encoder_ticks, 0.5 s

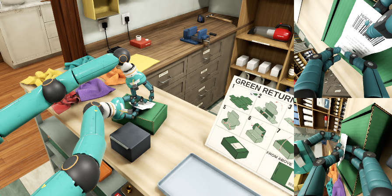R joints 142 18 -94 65 47 -51 -113, 705 227 965, 85 35 -40, -25 -39 -89, 0, tips 0 -6 145, 12 11 146, -12 5 146. L joints 131 50 -71 29 96 -82 -18, 781 263 956, 39 -19 -90, -81 40 -43, 8, tips 0 12 144, 12 -13 146, -12 -12 147. Torso joints 298. Base. Camera 377 -541 1555, 38 75 -55, 89 -46 -2
3659,2249,978,2785,2579,1471,761,0,0,-6,145,12,11,146,-12,5,146,3538,2617,1236,2377,3135,1112,1848,8,0,12,144,12,-13,146,-12,-12,147,298,0,0,2048

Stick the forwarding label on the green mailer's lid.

3659,2248,979,2783,2580,1472,759,0,0,0,143,12,7,145,-12,-1,143,3529,2619,1238,2385,3135,1118,1852,12,0,16,146,12,-13,147,-12,-14,147,298,0,0,2048
